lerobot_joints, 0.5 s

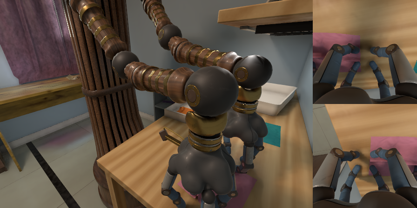R joints -18 33 41 71 -22 -95 -59, 741 -318 818, 0 -1 -100, 78 63 -1, 51, tips 0 -35 179, 36 0 178, 0 36 178, -35 0 179. L joints -35 49 22 35 -18 -83 -29, 763 -112 818, 0 2 -100, -63 78 1, 52, tips 0 35 179, 36 1 178, -1 -36 178, -35 0 179. Torso joints 482. Base. Camera 826 -540 1178, -62 68 -40, 75 66 -4
{"right_j1.pos": -18.4, "right_j2.pos": 32.7, "right_j3.pos": 41.5, "right_j4.pos": 70.7, "right_j5.pos": -21.7, "right_j6.pos": -95.4, "right_j7.pos": -59.3, "right_grip.pos": 26, "right_thumb_x.pos": 0.0, "right_thumb_y.pos": -34.6, "right_thumb_z.pos": 178.7, "right_index_x.pos": 35.6, "right_index_y.pos": -0.5, "right_index_z.pos": 178.2, "right_middle_x.pos": -0.3, "right_middle_y.pos": 35.9, "right_middle_z.pos": 178.3, "right_ring_x.pos": -35.2, "right_ring_y.pos": -0.1, "right_ring_z.pos": 179.0, "left_j1.pos": -34.7, "left_j2.pos": 49.2, "left_j3.pos": 22.1, "left_j4.pos": 35.3, "left_j5.pos": -17.7, "left_j6.pos": -82.8, "left_j7.pos": -28.9, "left_grip.pos": 26, "left_thumb_x.pos": 0.0, "left_thumb_y.pos": 35.2, "left_thumb_z.pos": 179.1, "left_index_x.pos": 36.1, "left_index_y.pos": 0.9, "left_index_z.pos": 178.4, "left_middle_x.pos": -0.9, "left_middle_y.pos": -36.0, "left_middle_z.pos": 178.3, "left_ring_x.pos": -35.2, "left_ring_y.pos": 0.0, "left_ring_z.pos": 179.2, "t1.pos": 481.7, "forward.pos": 0.0, "left.pos": 0.0, "turn_left.pos": 0.0}

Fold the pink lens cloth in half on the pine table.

{"right_j1.pos": -18.8, "right_j2.pos": 32.6, "right_j3.pos": 41.3, "right_j4.pos": 70.2, "right_j5.pos": -21.8, "right_j6.pos": -95.1, "right_j7.pos": -58.6, "right_grip.pos": 17, "right_thumb_x.pos": 0.0, "right_thumb_y.pos": -24.8, "right_thumb_z.pos": 178.7, "right_index_x.pos": 27.7, "right_index_y.pos": 0.1, "right_index_z.pos": 178.3, "right_middle_x.pos": 0.2, "right_middle_y.pos": 27.3, "right_middle_z.pos": 178.5, "right_ring_x.pos": -24.7, "right_ring_y.pos": -0.1, "right_ring_z.pos": 178.1, "left_j1.pos": -34.6, "left_j2.pos": 50.1, "left_j3.pos": 21.8, "left_j4.pos": 32.9, "left_j5.pos": -18.1, "left_j6.pos": -81.6, "left_j7.pos": -28.0, "left_grip.pos": 17, "left_thumb_x.pos": 0.0, "left_thumb_y.pos": 23.7, "left_thumb_z.pos": 179.1, "left_index_x.pos": 27.4, "left_index_y.pos": -0.1, "left_index_z.pos": 179.5, "left_middle_x.pos": 0.1, "left_middle_y.pos": -27.3, "left_middle_z.pos": 179.5, "left_ring_x.pos": -24.0, "left_ring_y.pos": 0.0, "left_ring_z.pos": 179.3, "t1.pos": 481.2, "forward.pos": 0.2, "left.pos": -0.1, "turn_left.pos": 0.0}
